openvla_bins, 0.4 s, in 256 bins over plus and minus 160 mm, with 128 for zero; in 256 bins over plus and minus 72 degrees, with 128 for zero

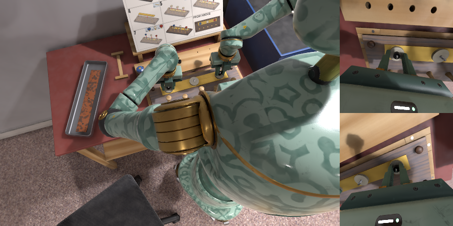R 224 -183 958, 2 38 92, 99 -12 3, 17. L -7 -114 937, 2 39 92, 99 -11 3, 32. Base. Camera 865, -3 -38 -92

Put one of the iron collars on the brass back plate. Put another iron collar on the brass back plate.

128 128 128 128 128 128 73 128 128 128 128 128 128 75 128 128 128
